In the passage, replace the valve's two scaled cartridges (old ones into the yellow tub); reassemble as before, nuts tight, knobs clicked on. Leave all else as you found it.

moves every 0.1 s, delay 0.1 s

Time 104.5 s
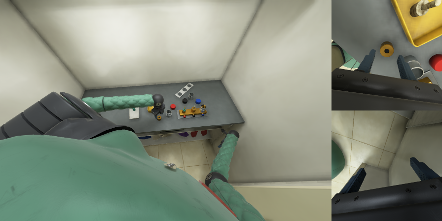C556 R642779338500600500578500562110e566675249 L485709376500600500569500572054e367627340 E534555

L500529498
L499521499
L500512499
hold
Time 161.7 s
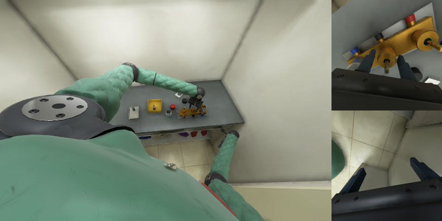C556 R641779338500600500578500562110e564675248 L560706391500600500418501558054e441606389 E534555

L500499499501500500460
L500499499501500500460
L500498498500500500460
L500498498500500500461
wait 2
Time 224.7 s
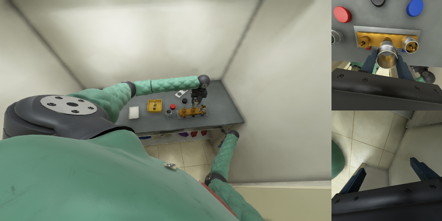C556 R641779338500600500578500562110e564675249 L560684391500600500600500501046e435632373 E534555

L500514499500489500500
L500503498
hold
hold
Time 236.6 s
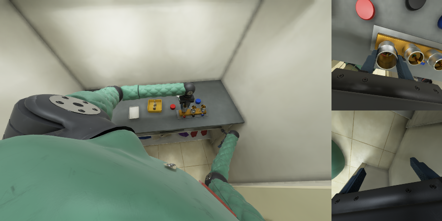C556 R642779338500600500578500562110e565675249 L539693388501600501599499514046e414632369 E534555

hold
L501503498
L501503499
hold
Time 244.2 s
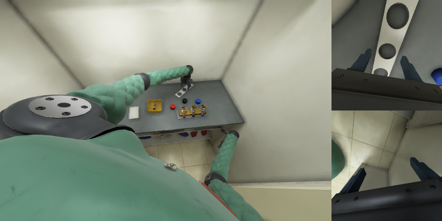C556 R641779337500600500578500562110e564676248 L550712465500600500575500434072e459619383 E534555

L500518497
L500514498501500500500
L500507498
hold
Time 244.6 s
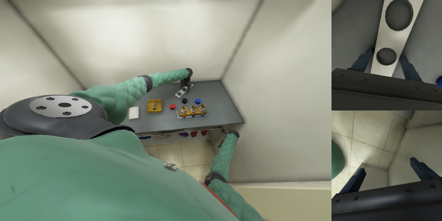C556 R641779337500600500578500562110e564675248 L550719464500600500575500433072e462621381 E534555

hold
hold
hold
hold
L500498498500500500460
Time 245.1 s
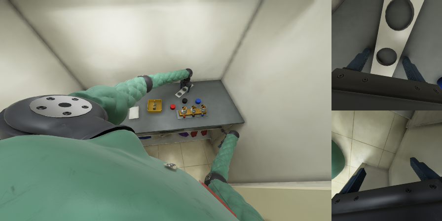C556 R641779337500600500578500562110e564675248 L550720464500600500575500433082e463622381 E534555

L500498498500500500460
L500498499500500500460
L500497499500500500460
L499497498500500500490
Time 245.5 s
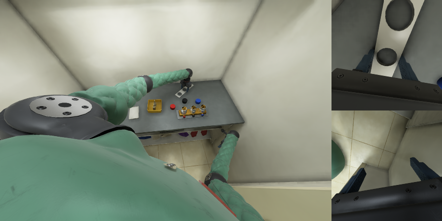C556 R641779337500600500578500562110e564675248 L550720464500600500575500433059e463622381 E534555

L499497498500500500490
L500489498500500500490
L501475498500501500500
L501463491501504500500
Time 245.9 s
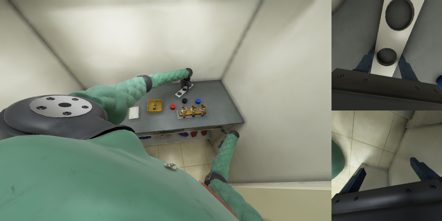C556 R641779337500600500578500562110e564675247 L550715464500600500574500433059e460620381 E534555

L503459479500508500500e483490507
L504461467500511500500e480491506
L506465459500512500500e482494504
L507472455499512500500
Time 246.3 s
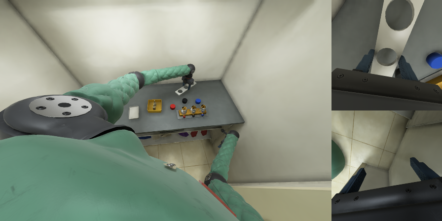C556 R641779337500600500578500562110e564676248 L551700452500600501564501423059e447617384 E534555

L508476453499512500500
L508479451499511500500
L507481450499511500500
L507482449499512500500
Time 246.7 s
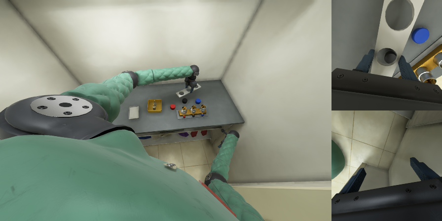C556 R641779337500600500578500562110e564675248 L554692435500600501552501415059e440616384 E534555

L507483448500512500500
L508486448500512500500e500500500
L508489447499512500500
L508491448499512501500
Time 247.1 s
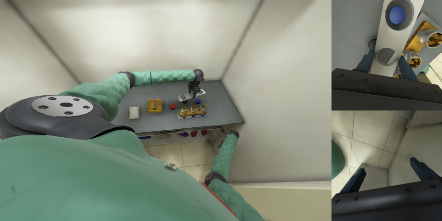C556 R641779337500600500578500562110e564675248 L557685411500600501534501406059e434616384 E534555

L508495448500512501500
L507502453500511500500
L505512465499510500500
L503519479499508500500
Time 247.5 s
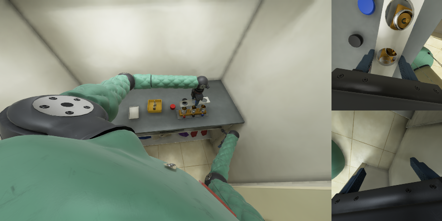C556 R641779338500600500578500562110e564675248 L560687393500600500518500402059e435619382 E534555

L501521491500504500500
L500516497
hold
L501499499
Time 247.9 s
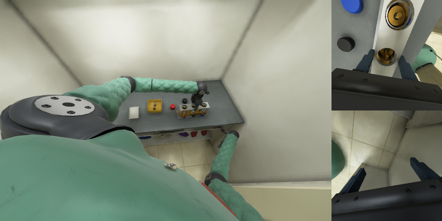C556 R641779338500600500578500562110e564675248 L560694390500600500514500401059e435622380 E534555

hold
hold
L500501498
L500505499500501500500
L500507499
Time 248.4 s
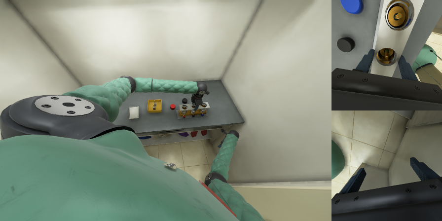C556 R641779338500600500578500562110e564675248 L560695391500600500514500401059e436622380 E534555

L500507499
L500504498
hold
hold
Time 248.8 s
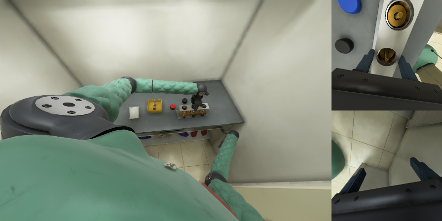C556 R641779338500600500578500562110e565675249 L560697391499600500513500401059e436623380 E534555

L500499498
L500496498
L500495499
L500496499
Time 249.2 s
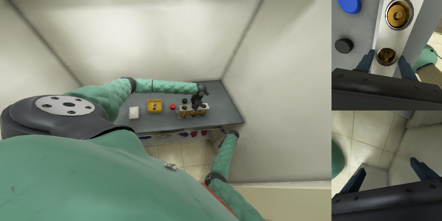C556 R641779338500600500578500562110e564675248 L560697390500600500513500401059e436623380 E534555

L500501498
L500504498
L500503499
L500500499
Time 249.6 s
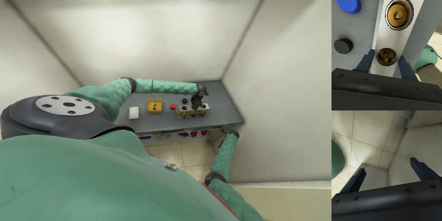C556 R641779338500600500578500562110e564675248 L560698391500600500513500401059e436624379 E534555

hold
hold
L500506499e506501500
L500513499e508504499
L501512498e507505498
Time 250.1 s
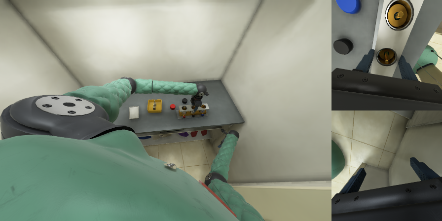C556 R641779338500600500578500562110e564676248 L560700391500600500513500401059e436624379 E534555

L501505498
L500501499
hold
hold
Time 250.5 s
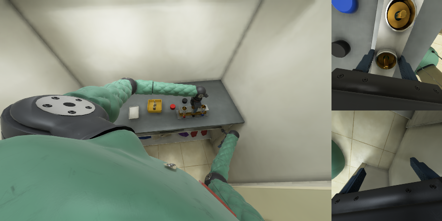C556 R641779338500600500578500562110e564675248 L560703390500600500513500401059e436625379 E534555

hold
L500499499500500501523
hold
hold
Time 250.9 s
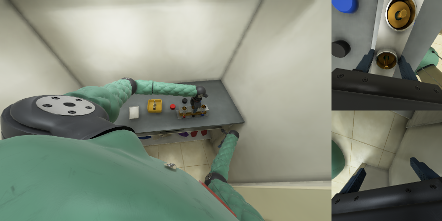C556 R641779338500600500578500562110e564675248 L560703391500600500513500401072e437625379 E534555

hold
L500496499500499500500
L501483499500498500500
L502470501500495500500
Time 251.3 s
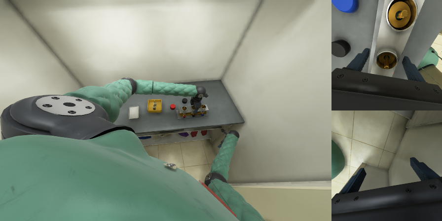C556 R641779338500600500578500562110e564675248 L560702391500600500514500401082e437625379 E534555

L508468512501490500500
L514476523500485500500
L520488532500483500500
L523499537500482500500
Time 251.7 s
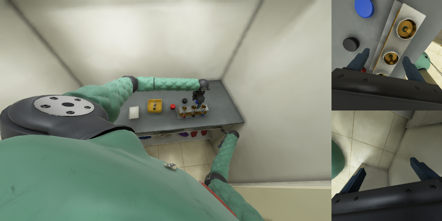C556 R641779338500600500578500562110e565675248 L566691400500600500534500406082e442622381 E534555

L524508538500482500500e537502500
L523514537501482500500
L520519535501482500500
L518524530501482500500
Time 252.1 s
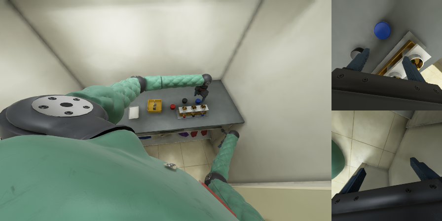C556 R641779337500600500578500562110e564675248 L575697416499600499558500418082e455623380 E534555

L513524521501482500500
L507521511501483500500
L502512503501489500500
L500504500
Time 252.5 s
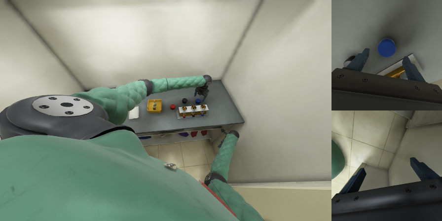C556 R641779337500600500578500562110e563676248 L578706423499600499575500433082e462627377 E534555

hold
hold
L501513499500500500490
L501527499
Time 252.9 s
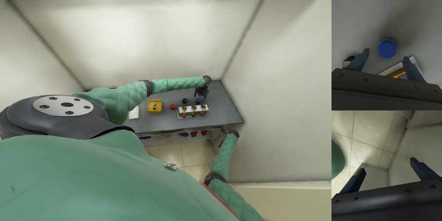C556 R641778338500600500578500562110e564676248 L579708423499600500575500434082e464628377 E534555

L501531498
L501523499e516505493
L499513498
L499503498
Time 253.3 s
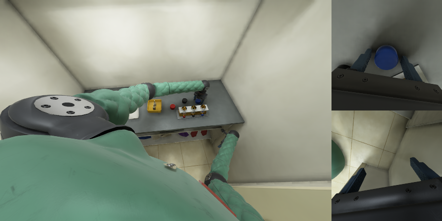C556 R641779337500600500578500562110e563675248 L579719423499600500575500434072e466631374 E534555

hold
L500498499
L501498499500500500460
L501498499500500500460
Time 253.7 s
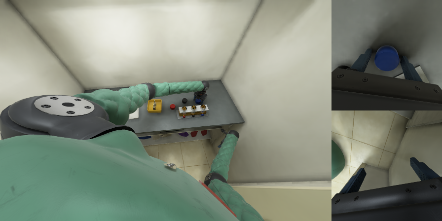C556 R641778338500600500578500562110e564676248 L579719423499600500575500434072e467631374 E534555

L500498498501500500460
L500498498501500500460
L500498499500500500490
L500498499500500500490
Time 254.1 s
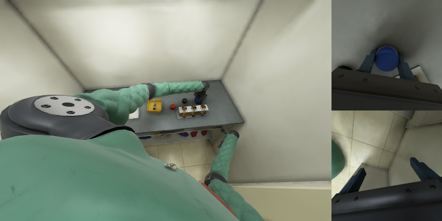C556 R641779338500600500578500562110e564676248 L579719423499600500575501434051e466631374 E534555

L500496498500499500490
L500483497500492500500
L501469495500485500500
L501459487500481500500
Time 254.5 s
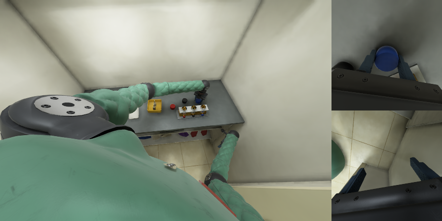C556 R641779337500600500578500562110e563675248 L579713422500600500582500443051e464630375 E534555

L501458478500481500500
L502459472500481500500e495498502
L503460468500480500500
L503464465500480500500
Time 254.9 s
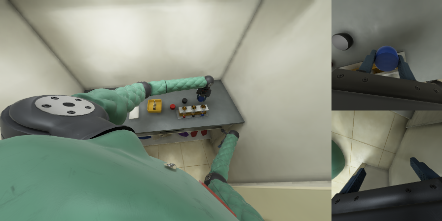C556 R641778338500600500578500562110e564676248 L580696412500600500595500468051e458630376 E534555

L504467461499481500500
L503475461499481501500
L503484464500481501500
L502498474500480500500
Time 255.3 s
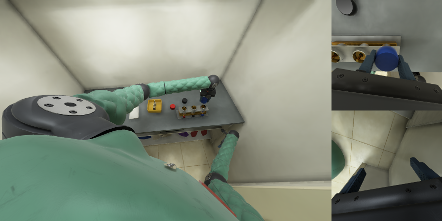C556 R641779338500600500578500562110e564675248 L581686396500600500600500497051e457634373 E534555

L501510486500482500500
L500510495500489500500
hold
hold
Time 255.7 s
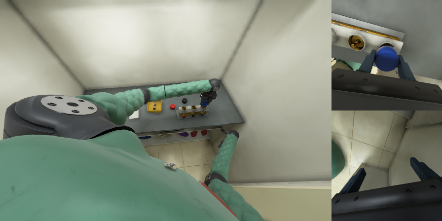C556 R641779338500600500578500562110e564675248 L581689393500600500599500514051e457638370 E534555

hold
L500501499
L500504499
L500507499
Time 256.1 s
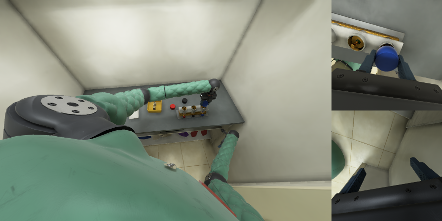C556 R641779338500600500578500562110e564675248 L581690393500600500599500514051e457638370 E534555

L500508499e506500500
L500505498e506499500
hold
hold
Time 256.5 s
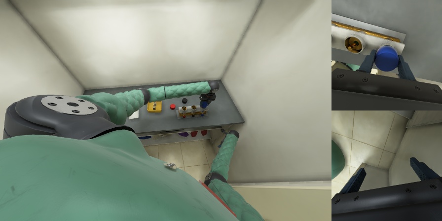C556 R641779338500600500578500562110e564676248 L581693393500600500599500514051e457638369 E534555

hold
L500502499
L501507499
L501509498
L500509498
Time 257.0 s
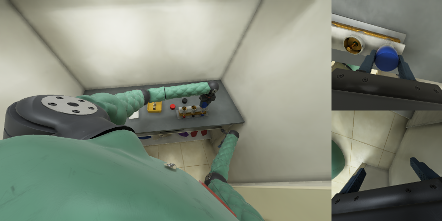C556 R641779338500600500578500562110e564675248 L581696393500600500599500514051e457639368 E534555

L500509498
L500513498
L500513498
L500512498
